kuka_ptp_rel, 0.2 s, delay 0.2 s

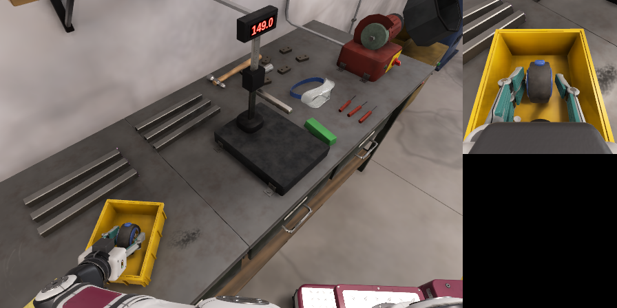R joints -8 55 -19 74 141 -57 -68, 957 -210 -7, -2 -74 -68, -100 3 -1, 58. Torso joints 313. Camera 669 48 662, 3 -63 -77, -100 -4 -1

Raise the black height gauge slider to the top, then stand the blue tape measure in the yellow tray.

PTP_REL {A1 -0.66, A2 -2.68, A3 0.99, A4 -1.22, A5 -0.07, A6 -3.88, A7 -1.56}
